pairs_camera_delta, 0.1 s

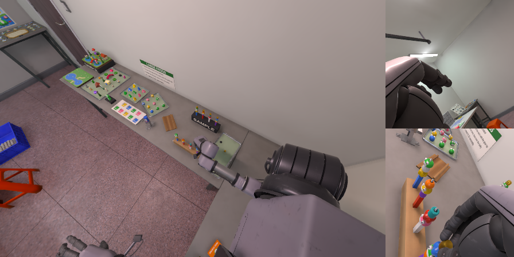R 35 128 872, 0 51 86, -40 -79 47, 8, tips 14 36 124, 22 59 125, 5 59 125, -12 42 56, -28 40 51. L -378 407 457, -77 14 62, 58 56 59, 96, tips 15 12 123, 26 -105 124, 5 -106 125, -16 -106 122, -40 -102 103. Base. Camera 983, 0 -50 -87

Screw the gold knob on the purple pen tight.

R: position x=-1 y=-1 z=+1 rotation rx=+0.5 ry=+14.5 rz=+24.1 grip=-8 thumb thumb_x=+2 thumb_y=+14 thumb_z=-5 index index_x=-1 index_y=-6 index_z=-2 middle middle_x=+0 middle_y=-8 middle_z=-3 ring ring_x=+0 ring_y=+0 ring_z=+0 little little_x=+0 little_y=+0 little_z=+0 | L: position x=+0 y=+0 z=+0 rotation rx=+0.0 ry=+0.1 rz=+0.0 | base forward=+0 left=+0 turn_left=+0.0
